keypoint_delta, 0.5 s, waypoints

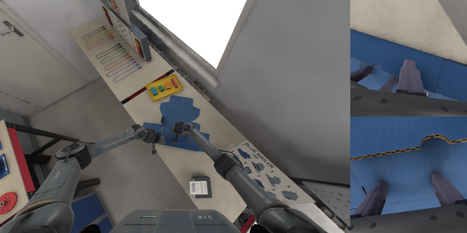R 31 951 222, 1 100 8, -99 0 16, 86. L -84 903 144, 38 93 -2, -91 37 18, 0. Base. Head 0 69. Camera 967, 0 93 36, 100 0 0

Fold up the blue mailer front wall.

R502515491505500500496500499 L506527525502500500501500500 B500500500
